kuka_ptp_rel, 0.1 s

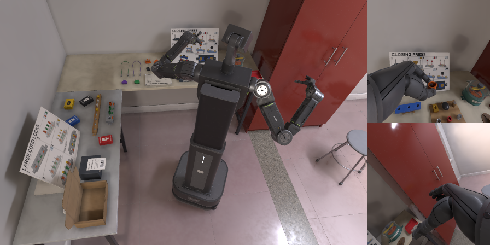R joints -29 34 72 128 91 -64 54, 347 -460 366, 66 68 -32, 72 -70 1, 81, tips 13 -10 103, 18 89 104, 3 90 105, -11 90 102, -24 88 86. L joints 31 52 -13 118 46 -71 82, 569 266 321, 40 -59 -70, -83 -55 0, 3, tips 13 -28 104, 13 -49 105, 6 -37 57, -8 -35 51, -18 -34 46. Torso joints 795. Base. Camera -1031 -50 1309, 63 15 -77, 30 -95 6

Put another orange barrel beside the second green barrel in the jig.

R: PTP_REL {A1 0.00, A2 -0.05, A3 -0.04, A4 -0.01, A5 -0.01, A6 0.02, A7 -0.06}
L: PTP_REL {A1 -6.25, A2 -0.52, A3 5.28, A4 1.43, A5 -0.58, A6 1.37, A7 -0.34}
L: GRIP(0.0)
